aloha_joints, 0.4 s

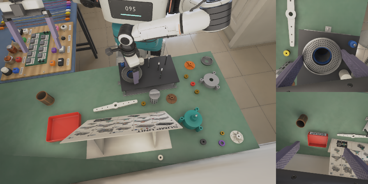R joints 151 75 -112 116 -72 91 -154, 418 -320 1124, 46 14 -88, -30 95 0, 128. L joints 118 17 -109 114 -68 71 33, 345 29 913, 0 0 -100, -82 -57 0, 110. Torso joints 302. Base. Camera 769 166 1572, -43 -11 -90, -18 98 -3
[2.066, 0.299, -1.908, 1.990, -1.192, 1.233, 0.584, 0.86, 2.637, 1.307, -1.950, 2.031, -1.249, 1.582, -2.696, 1.00, 0.302, 0.000, 0.000, 0.000]

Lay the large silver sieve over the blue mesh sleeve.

[2.059, 0.300, -1.918, 2.001, -1.206, 1.222, 0.593, 0.77, 2.637, 1.307, -1.950, 2.031, -1.248, 1.582, -2.697, 1.00, 0.302, 0.000, 0.000, 0.000]
